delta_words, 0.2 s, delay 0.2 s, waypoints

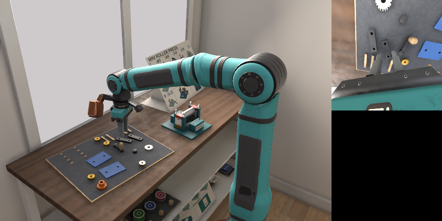R -168 680 1075, 0 100 0, -30 0 -95, 27. Camera 740, 1 47 88, 100 -2 0

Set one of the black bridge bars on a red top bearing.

R down 34 near 2
